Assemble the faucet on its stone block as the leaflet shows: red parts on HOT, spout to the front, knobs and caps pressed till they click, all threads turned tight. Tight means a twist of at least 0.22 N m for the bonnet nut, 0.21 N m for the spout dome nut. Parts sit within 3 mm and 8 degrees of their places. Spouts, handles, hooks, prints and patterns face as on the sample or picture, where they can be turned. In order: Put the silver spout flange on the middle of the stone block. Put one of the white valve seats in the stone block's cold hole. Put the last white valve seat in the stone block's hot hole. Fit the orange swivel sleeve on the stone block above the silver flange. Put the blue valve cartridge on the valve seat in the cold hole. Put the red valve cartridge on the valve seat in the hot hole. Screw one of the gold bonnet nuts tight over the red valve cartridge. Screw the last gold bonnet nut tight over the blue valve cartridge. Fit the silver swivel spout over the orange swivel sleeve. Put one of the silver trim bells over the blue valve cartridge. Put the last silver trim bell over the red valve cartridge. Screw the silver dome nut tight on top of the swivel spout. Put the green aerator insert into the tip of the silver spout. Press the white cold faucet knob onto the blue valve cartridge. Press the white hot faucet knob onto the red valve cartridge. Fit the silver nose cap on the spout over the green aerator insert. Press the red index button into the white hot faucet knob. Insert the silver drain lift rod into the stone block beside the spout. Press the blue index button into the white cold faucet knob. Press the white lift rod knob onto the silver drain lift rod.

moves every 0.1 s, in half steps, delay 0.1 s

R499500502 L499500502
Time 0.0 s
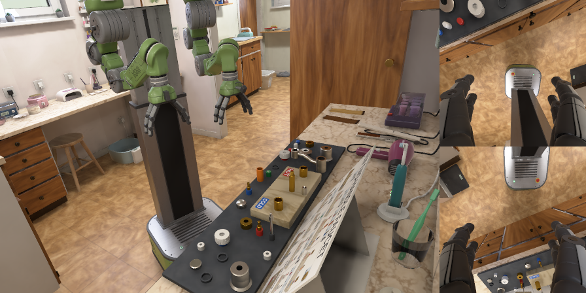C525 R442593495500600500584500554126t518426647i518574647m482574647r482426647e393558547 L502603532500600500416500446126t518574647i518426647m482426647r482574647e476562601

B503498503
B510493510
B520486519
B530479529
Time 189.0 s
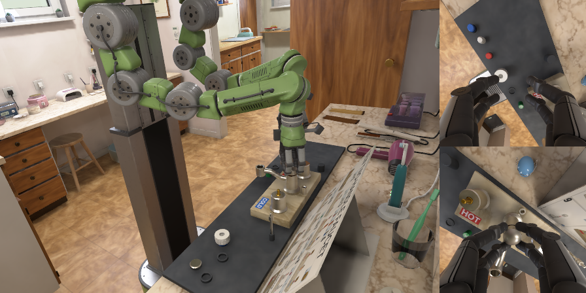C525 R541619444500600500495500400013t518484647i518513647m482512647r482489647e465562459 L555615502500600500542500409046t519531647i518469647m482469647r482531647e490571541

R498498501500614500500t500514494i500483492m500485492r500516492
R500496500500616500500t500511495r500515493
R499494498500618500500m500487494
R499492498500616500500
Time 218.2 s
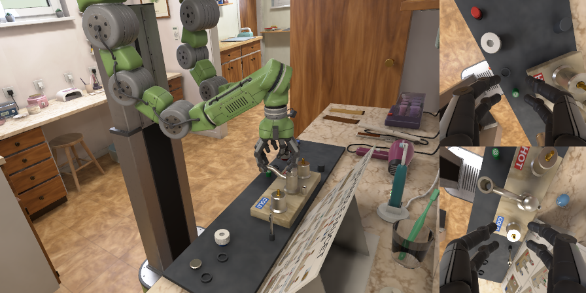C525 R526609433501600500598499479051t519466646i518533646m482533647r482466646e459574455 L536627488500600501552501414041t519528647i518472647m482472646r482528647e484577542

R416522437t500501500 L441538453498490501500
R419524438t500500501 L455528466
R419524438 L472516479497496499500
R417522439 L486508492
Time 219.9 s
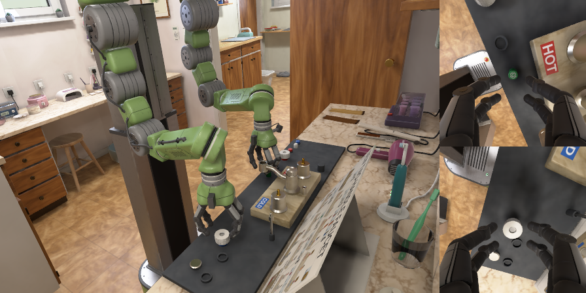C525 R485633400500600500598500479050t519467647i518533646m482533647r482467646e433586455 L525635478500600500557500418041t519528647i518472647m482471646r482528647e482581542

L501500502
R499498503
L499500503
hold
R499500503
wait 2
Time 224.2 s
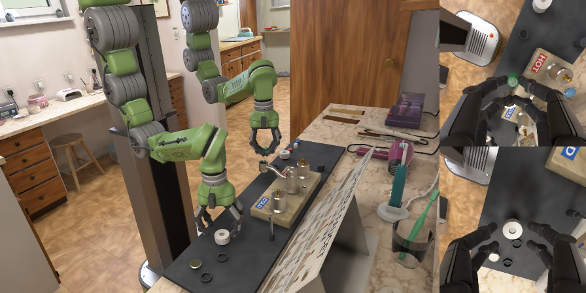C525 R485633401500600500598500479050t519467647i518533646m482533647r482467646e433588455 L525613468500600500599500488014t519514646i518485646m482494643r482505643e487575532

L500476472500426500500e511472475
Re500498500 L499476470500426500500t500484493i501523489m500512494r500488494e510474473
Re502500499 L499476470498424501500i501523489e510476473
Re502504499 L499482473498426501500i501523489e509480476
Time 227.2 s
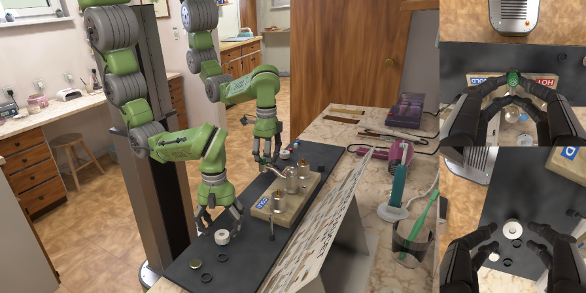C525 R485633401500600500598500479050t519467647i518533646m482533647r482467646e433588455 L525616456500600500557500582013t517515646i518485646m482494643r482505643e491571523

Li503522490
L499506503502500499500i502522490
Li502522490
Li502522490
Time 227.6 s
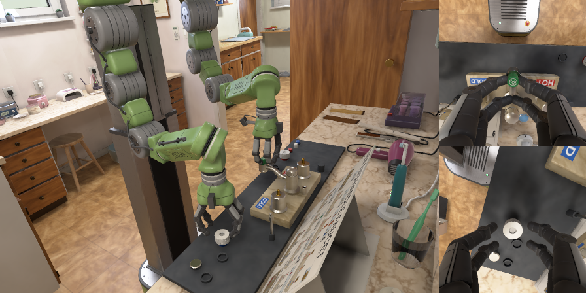C525 R485633401500600500598500479050t519467647i518533646m482533647r482467646e433588455 L525616456500600500557500582013t517515646i518485646m482494643r482505643e491571523

Lt501488495i502517494m500509496r500491496
L499500503t500496499i501506499m500503499r500497499
L499496503t500501500i500499500m500499500r500501500
Li500499500m500499500r500501500
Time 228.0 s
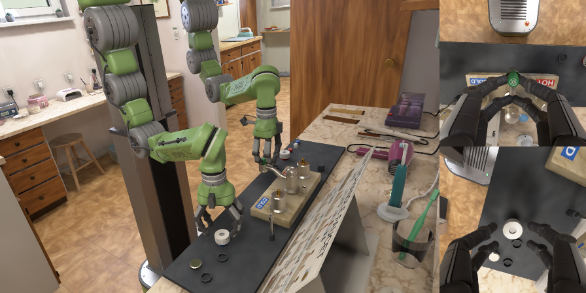C525 R485633401500600500598500479050t519467647i518533646m482533647r482467646e433588455 L525616456500600501557500582015t518516647i518485647m482493643r482506643e491571523

L499496503t500501500i500498500m500498500r500502500
L498490504t500502500i500498500m500498500r500502500
L497480502t500506500i500495500m500493501r500508501
L492472502t500511499i500489499m500485502r500516502
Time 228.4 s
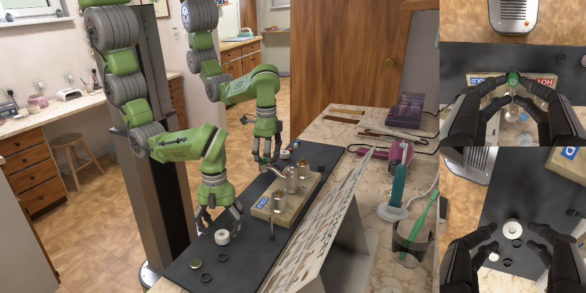C525 R485633401500600500598500479050t519467647i518533646m482533647r482467646e433588455 L525615456500600501557499582020t518518647i518482647m482491643r482508643e491571523

L487470501t501514500i500485500m500479503r500522503
L474480499m500482502r500518502
L464492498
L459498496
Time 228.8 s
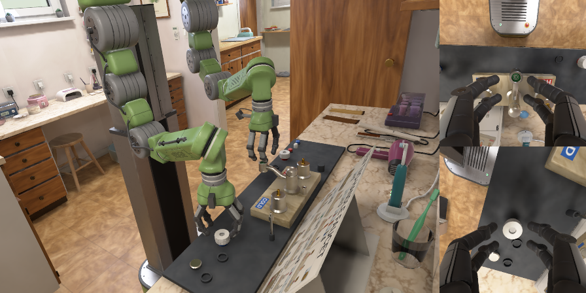C525 R485633401500600500598500479050t519467647i518533646m482533647r482467646e433588455 L521610456500600501557499582048t518532647i518468647m482471646r482529646e490569523

L459500496i500499500r500502500
L467506498
L477510499m500499500r500501500
L489510501
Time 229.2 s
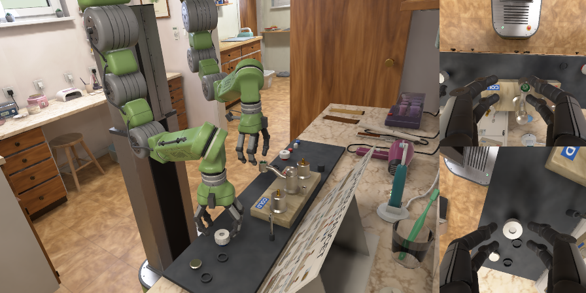C525 R485633401500600500598500479050t519467647i518533646m482533647r482467646e433588455 L514611455500600501557499582050t519533647i518467647m482468646r482532646e488569523

L497510502
L499512503
L499514503
L499514503
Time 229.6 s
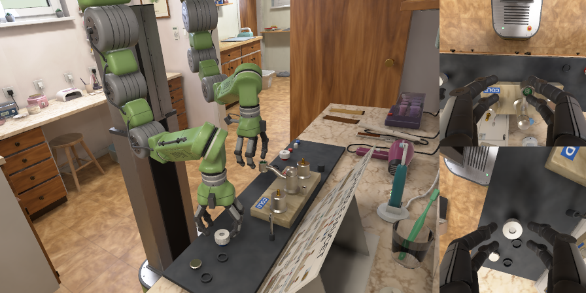C525 R485633401500600500598500479050t519467647i518533646m482533647r482467646e433588455 L513613454500600501557499582050t519533647i518467647m482467646r482533646e487571524

L499516503
L499516503
L499516503
L498512501
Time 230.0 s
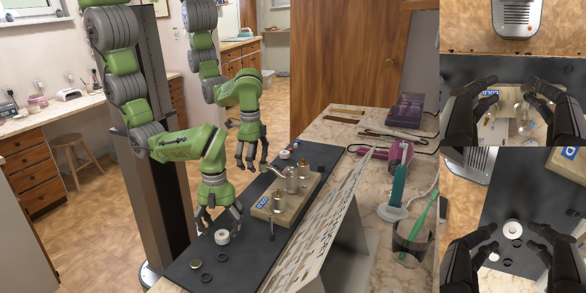C525 R485633401500600500598500479050t519467647i518533646m482533647r482467646e433588455 L513617455500600501557499582050t519533647i518467647m482467646r482533646e487573524

L498508501
L499508503
Lr500501501
hold
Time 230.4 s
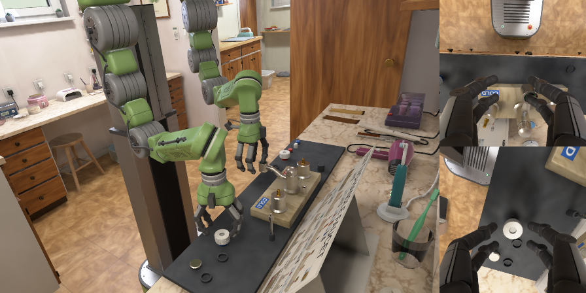C525 R485633401500600500598500479050t519467647i518533646m482533647r482467646e433588455 L513618454501600501557499582050t519533647i518467647m482467646r482532645e487574524

Lr500502502
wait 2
Lr500502502
hold
Lr500503502
Lr500503502
hold
Rt500503500i500498500m500497500r500502500 Lr500503502
R499506503t500509500i500492500m500492500r500508500 L500504504
R499516503t500512500i500488500m500488500r500511500 L500502504
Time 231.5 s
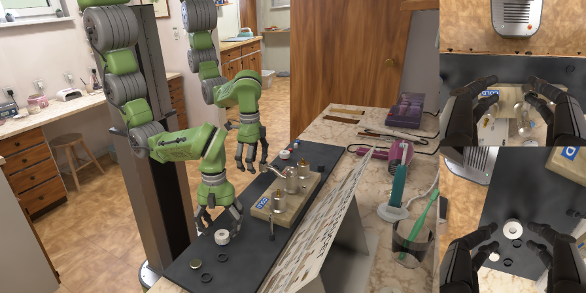C525 R485633401500600500598500479048t519468647i518532646m482531647r482467646e433588455 L513618454501600501557499582050t519533647i518467647m482467646r482532646e487574524

R497524502t500513500i500489500m500488500r500511500
R497526502t500513500i500489500m500488500r500511500 Lr500504501
R497524502t500506500i500489500m500490500r500511500
R499520503t500501500i500499500m500499500r500504501
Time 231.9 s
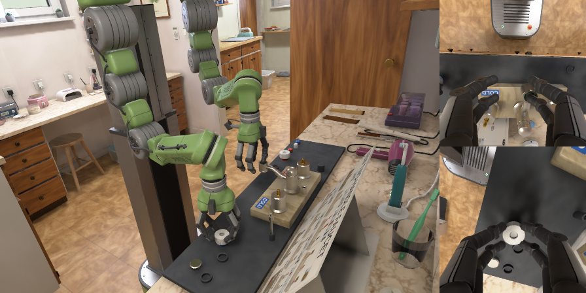C525 R484637401500600501598500479022t519483647i518521646m482519647r482479646e432589456 L513617454501600501557499582050t519533647i518467647m482467646r482533647e487573524

Rt500509496i500490496m500490496r500507497
Rt499517492i500480491m500480491r500517491
R497512502t499522489i500473487m500472486r500524487
Rm500473487r500523489
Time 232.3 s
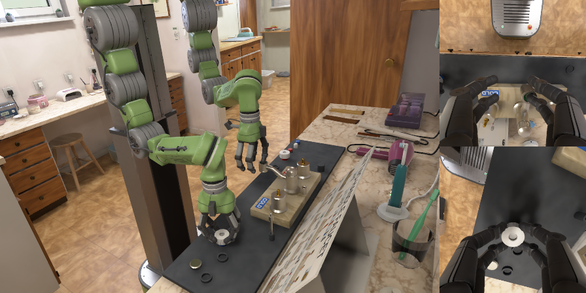C525 R485639401501600500598499479018t519484646i518518645m482516645r482485645e432589456 L513617455501600501557499582050t519533647i518467647m482467646r482534647e487573524

Rt499520491m500474488r500521490
Lr500501500
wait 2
R498496504 L498490501
R503482505 L499472503
R519456512 L502442503r500499500
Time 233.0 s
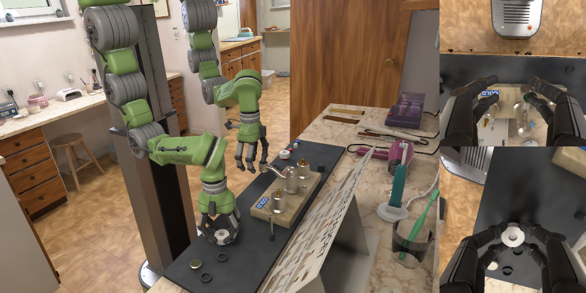C525 R485639401501600500598499479017t520485646i518517645m482516645r482485645e432589456 L513617455500600501557499582050t519533647i518467647m482467646r482534647e487573524

R539436524t498514494i500482493m500482493r500514494e512496493 L504420511e503444501
R563434538t498515494m501481492e517498493 L520430539e499440523
R580440547t498517492i501478491m501478490r501517492 L541460568
R589444551t499516493i501480492m501480492r501515494 L555506584
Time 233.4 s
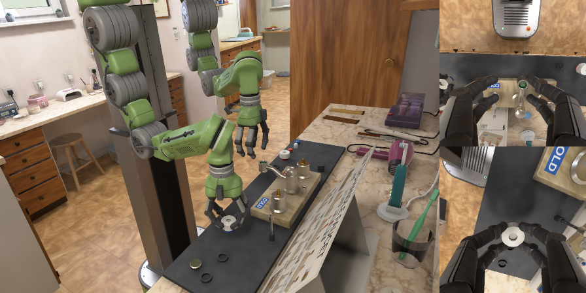C525 R492628405501600500598499479017t519484646i518518645m482516645r482485645e436588455 L515604457500600500557500582050t519533647i518467647m482467646r482534647e487564526

R591446550t499514494i501482493m501482493r501513495 L557538587
R588448549t499515493i501481492m501481492r501515494 L557556587
R585448548t498514494i501482493m501482493r501513495 L556558586
R582450547t498515493i501481492m501481492r501515494 L553558585
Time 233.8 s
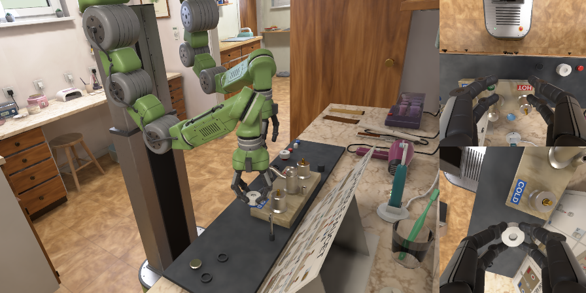C525 R511617415500600500598500479017t520484646i518518645m482516646r482485645e449582452 L526609475499600500557500582050t519533647i518467647m482467646r482534647e486567537

R573458543t499514494i501482493m501482493r501513495e534476499 L551558586e483516535
R550480531t499517493i501480492m501479491r501516493 L554558587
R526504517t499516493i501481492m501481492r501515494 L553556585
R508512507t498515494i501482493m501482493r501513495 L553554580501500497500
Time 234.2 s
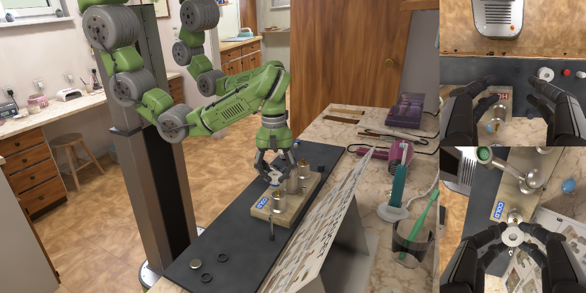C525 R526610424500600500598500479018t519484646i518518645m482516646r482485645e459575451 L538621493499600500557500582050t519533647i518467647m482467646r482534647e482571544

Ri501482493m501482493r501513495 L549550573
Ri501482493m501482493r501513495 L533536555
L520522535
L510510517
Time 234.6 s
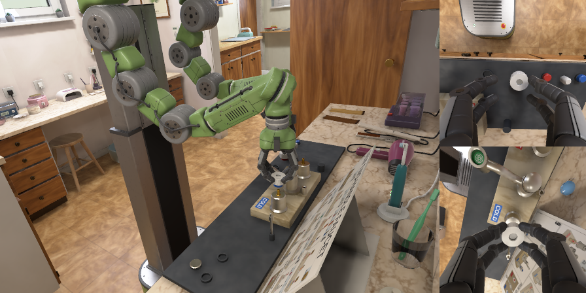C525 R527612424500600500598500479018t519484646i518518645m482516646r482484645e460576451 L548631507500600500557500582050t519533647i518467647m482467646r482534647e481574546

hold
hold
hold
hold
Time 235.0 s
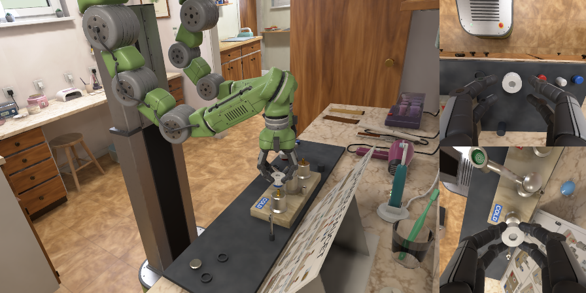C525 R527611424500600500598500479018t519484646i518518645m482516646r482484645e460576451 L549633510500600500557500582050t519533647i518467647m482467646r482534647e481575547

L497498499
R497498499
L497498499
Ri501482494m501482493r501513495
Ri501482494m501482493r501513495
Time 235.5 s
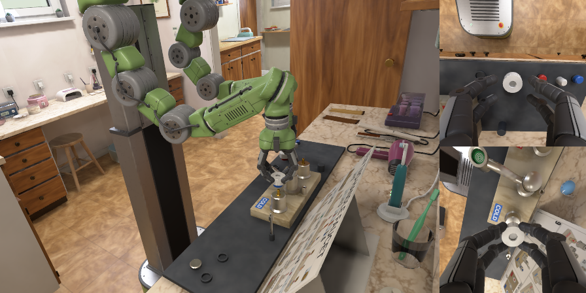C525 R527611424500600500598500479018t519484646i518518645m482516646r482484645e460576451 L549633509500600500557499582050t519533647i518467647m482467646r482534647e481575547

Ri501482493m501482493r501513495
Ri501482493m501482493r501513495
Ri501482493m501482493r501513495
Ri501482493m501482493r501513495
Ri501482493m501482493r501513495
Ri501482492m501482492r501513495
Ri501482492m501482492r501513495
Ri501482492m501482492r501513495
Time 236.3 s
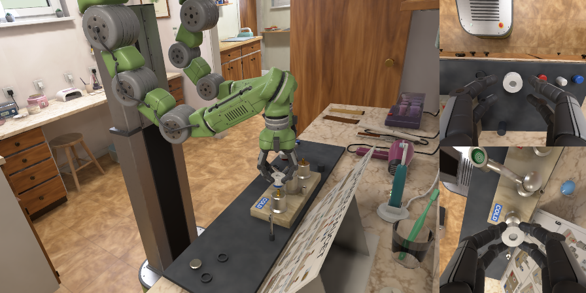C525 R527611424500600500598500479018t519484646i518518646m482516646r482484645e460576451 L549633509500600500557499582050t519533647i518467647m482467646r482534647e481575547

R496500500i501482493m501482493r501513495
R496506498i501482493m501482493r501513495
R496512498i501482493m501482493r501513495
R499514498i501482492m501482493r501513495
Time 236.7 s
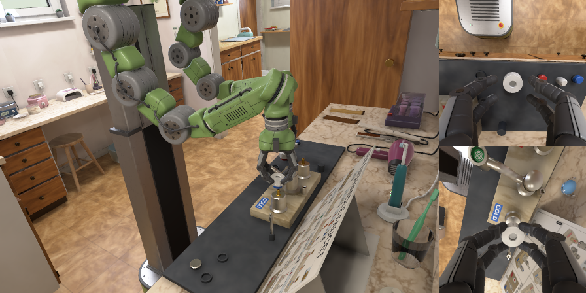C525 R527613424500600500598500479018t519484646i518517646m482516646r482484645e460577451 L549633509500600500557499582050t519533647i518467647m482467646r482534647e481575547

R497514499i501482492m501482493r501513495
R498512501i501482492m501482493r501513495
R498508501i501482493m501482493r501513495
R497508502i501482493m501482493r502513495
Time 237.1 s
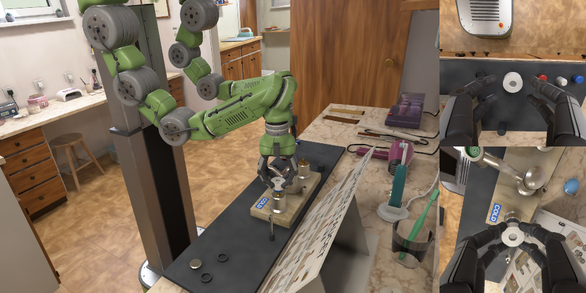C525 R527615424500600500598500479018t519484646i518517646m482516646r482484645e460578451 L549633509500600500557499582050t519533647i518467647m482467646r482534647e481575547

R496508500i502482493m502482493r502513495
R496510500i502482493m502482493r502513495
R496512500t499516493i502481492m502481492r502514494
R497512502t499518491i502478490m502478490r502517492
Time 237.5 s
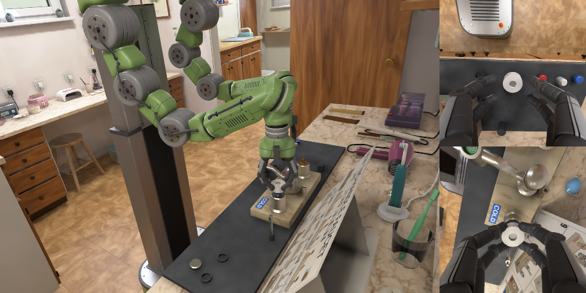C525 R527618424500600500598500479018t519484646i518517646m482516646r482484645e459579452 L549633509500600500557499582050t519533647i518467647m482467646r482534647e481575547

R497514502t499520490i501475488m501475488r502520491
R494516501t499521490i501474488m502474488r502521491
R494522501i502475488m502475488r502521490
R494528501i502475488m502475488r502521490
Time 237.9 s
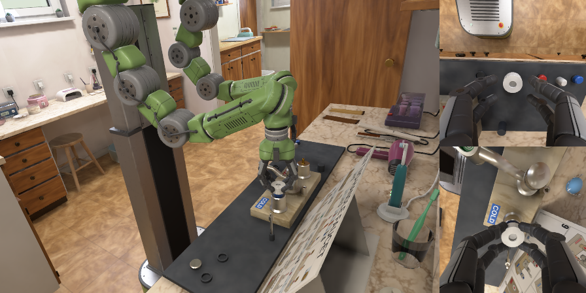C525 R527619424501600500598499479016t520485646i518517645m482516645r482485645e459580452 L549633509500600500557499582050t519533647i518467647m482467646r482534647e481575547

R492532502t499519491m500474488r500523489
R492538502
R490540503
R490542503
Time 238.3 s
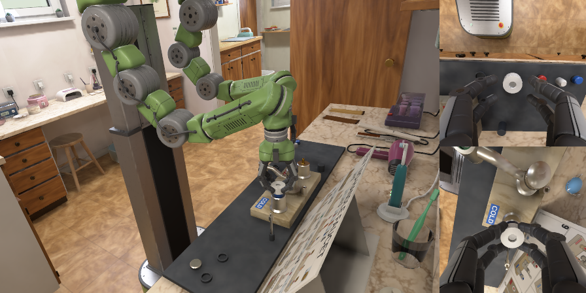C525 R527620424502600499598497479015t521485645i518516644m482515644r482484644e458580452 L549633510501600500557499582050t519533647i518467647m482467646r482534647e482575546

R490544503
hold
hold
hold
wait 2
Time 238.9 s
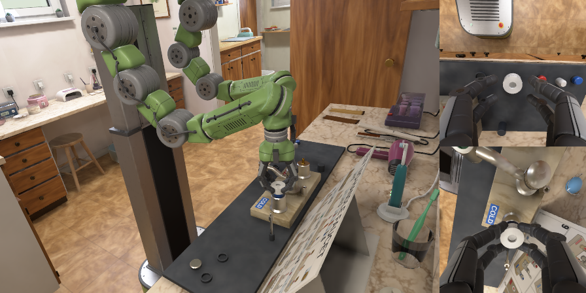C525 R527620424503600499598497479014t521486645i518516643m482514644r482484644e458580452 L548632510501600500557499582050t519533647i518467647m482467646r482534647e482575546

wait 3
L506502494
L508502493
hold
L504502495
hold
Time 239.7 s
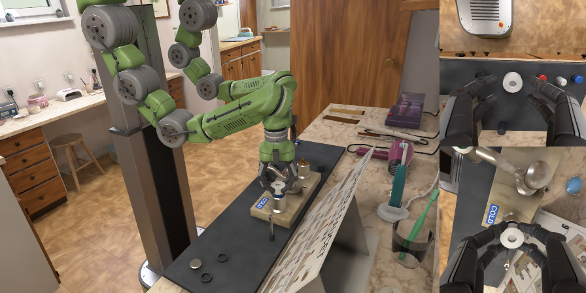C525 R527620424503600499598497479014t521486645i518516643m482514644r482484644e458580452 L549633509501600500557499582050t519533647i518467647m482467646r482534647e482575546

hold
R490514503t499510496i500486495m500486495r500514495 L501510497t500494500i500505500m500505500r500494500
R490488503t500501500i500498500m500498500r500502500 L502518499t500489500i500511500m500510500r500489500
R492484502t500499500i500499500m500499500r500499500 L500524500t500487500i500512500m500512500r500487500
Rt500498500i500500499m500500499r500498500 L495526503t500487500i500512500m500512500r500487500
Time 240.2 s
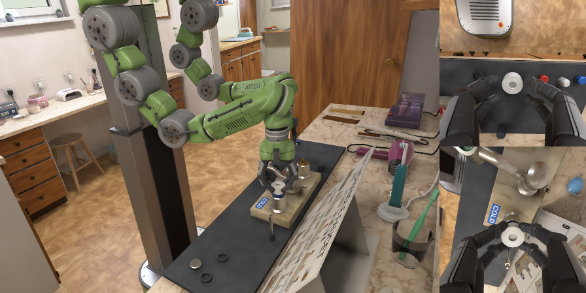C525 R527619424500600500598500479017t521485646i518518645m482516645r482483645e459580452 L550636509500600501557499582036t519525647i518473647m482474646r482527647e482575546

Rt499498499i500500499m500500499r500498499 L491522505t500488500i500512500m500512500r500487500
Rt499498499i500501499m500501499r500498499 L493520504t500495498i500506498m500504499r500495498
Rt499490500i500507500m500507500r500491501 Lt500491495i500515494m500512495r500488494
Rt499490501i500509501m500508500r500491502 L498512501t500485491i500524488m500521489r500479489
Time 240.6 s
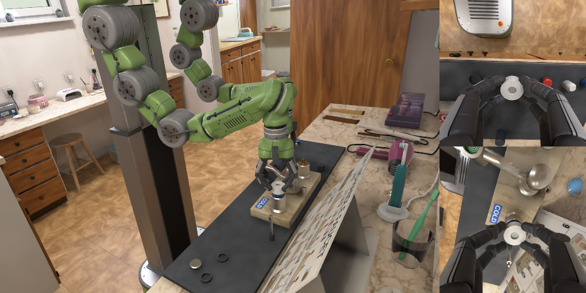C525 R526618424500600500598500479025t520482645i518523645m482521645r482481644e458580452 L549639509501600500557499582021t519517647i518480647m482482646r482517647e481577546

Rt499492501i500510501m500509500r500493502 Lt500481491i500527487m500525488r500475488
Rt499496501i500505501m500505501r500496501 Li500525488m500523489
Rt499498501i500499501r500498501 L497506502t499483492m500522490r500477489
Rm500500501
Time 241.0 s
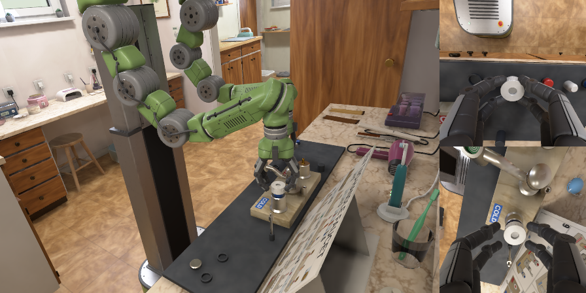C525 R526618424500600500598500479044t519472646i518532646m482530646r482472646e458579452 L549640509500600500557499582018t520516645i518482645m482484644r482515645e482577546

hold
Ri500499500
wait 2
R498486501t500499500i500501500r500499500 L497494502
R498470501500498500500 L498480497
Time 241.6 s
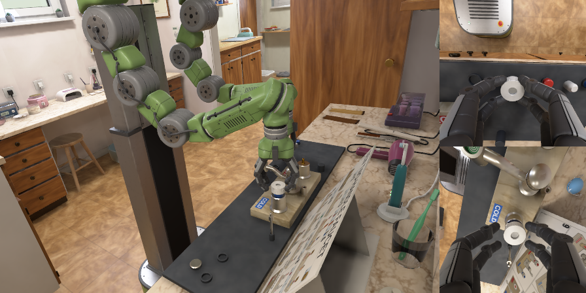C525 R526618424500600500598500479042t519471647i518529647m482529647r482471646e459579452 L549640509501600500557499582018t520516645i518482645m482484644r482515645e482577546

R495444499500492500500 L502456480t498486494i501522490m501518492r501481491
R488426495500484500500 L504438459t498489496i501517493m501513495r501486494
R470434485500460500500 L506436434i501517493r501486494
R456458475500436500500 L508442417i501517493m501514495r501485494
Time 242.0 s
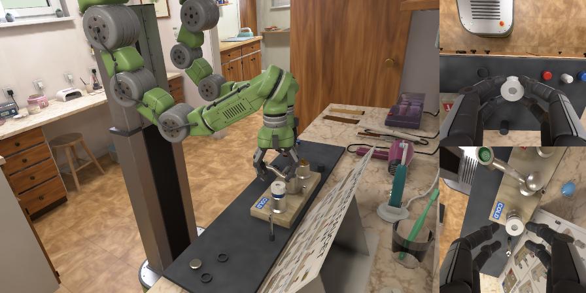C525 R526608423500600500599500484043t519470647i518530647m482529647r482471646e459573451 L550632505500600500557499582018t519516645i518482645m482484645r482516645e484575545

R450488469500424500500 L512446408i501517493r501485494
R452512468500420500500 L513448405
R453526469500420500500 L514448407t499487495i501518493m501516494r501484494
R451530470500422500500 L513450410t499488495i501517493m501515494r501485494
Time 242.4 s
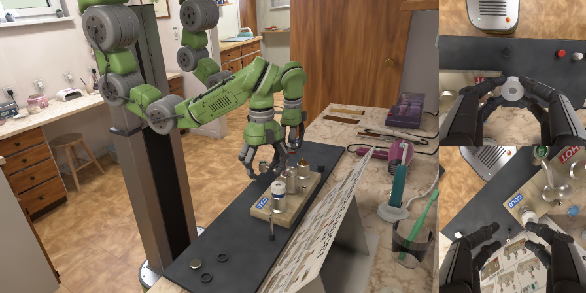C525 R516604418500600501594499534043t519470647i518530647m482529647r482471646e452568451 L552621487500600501557499582019t519517646i518482645m482484645r482516645e494570535

R449532471498420501500 L510452413i501517493m501514494r501485494
R449532471498420501500 L508458422t499487495i501518493m501516494r501484494
R448530470498422501500 L505482444t499485493i501521491m501519492r501481492
R449532471500422500500 L502506471t499487495i501518493m501516494r501484494
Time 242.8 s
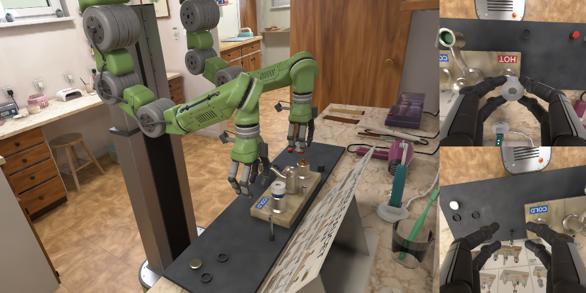C525 R506611411500600500560500580043t519470647i518530647m482529647r482471646e444570452 L555611468500600501557499582019t519517646i518482645m482484645r482516645e503564522

R451532470500420500500 Lt499485493i501521491m501518492r501481492
R452532472498420501500 L500504500t499487494i501519492m501516493r501483493
R450532473498422501500 L499500503t499488495i501517493m501514494r501485494
R449532471498420501500 Li501517493r501485494
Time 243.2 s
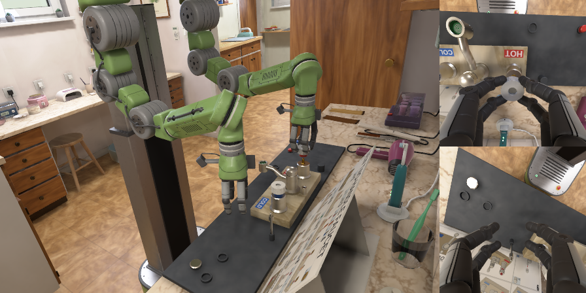C525 R497617405500600501514499599043t519470647i518530647m482529647r482471646e438571453 L556612464500600501557499582018t519516646i518482645m482484645r482516645e504564520

R450532469500420500500 Li501517493r501485494
R449532471500422500500
R449532471500422500500
R450532473497420499500
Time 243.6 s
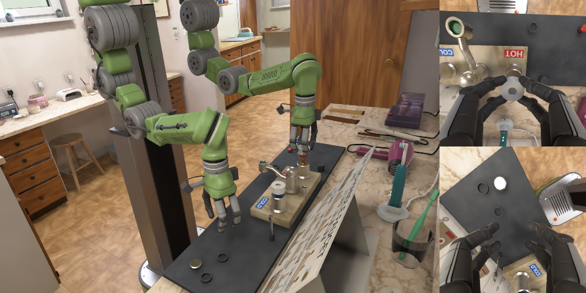C525 R485625398500600501452499588044t519470647i518530647m482529647r482471646e434571454 L556612464500600501557499582019t519517646i518482645m482484645r482516645e504564520

R452530472497420499500
R452530472498422501500
R454528471498426501500
R456528475500430500500
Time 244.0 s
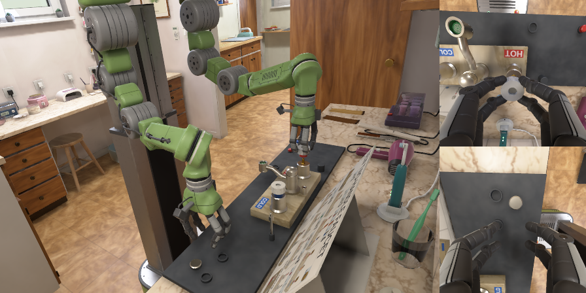C525 R475631392500600500412500548044t519470647i518530647m482529647r482471646e431572455 L556612464500600501557499582019t519517646i518482645m482484645r482516645e504564520

R467520482500446500500
R480512489498466501500
R491504496497484499500
R496500500
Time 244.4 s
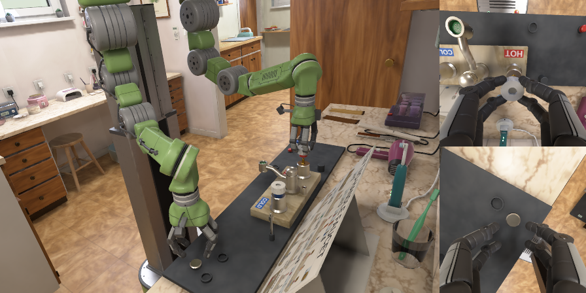C525 R468636387500600500401500511044t519470647i518530647m482529647r482471646e430572454 L556612464500600501557499582019t519517646i518482645m482484645r482516645e504564520

R499498503500500500500
R499498503
hold
hold
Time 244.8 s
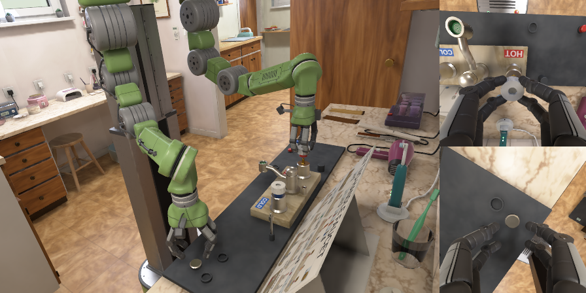C525 R468636387500600500400500508044t519470647i518530647m482529647r482471646e430572454 L556612464500600501557499582019t519517646i518482645m482484645r482516645e504564520

hold
L498498504
L495498507
R500498504
L499498505
Li501517493m501514495r501486495
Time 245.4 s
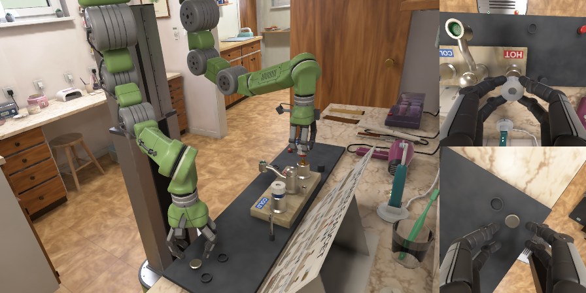C525 R468636387500600500400500509044t519470647i518530647m482529647r482471646e429572454 L555612465500600500557499582019t519517646i518482645m482484645r482516645e504564521

hold
hold
hold
hold
hold
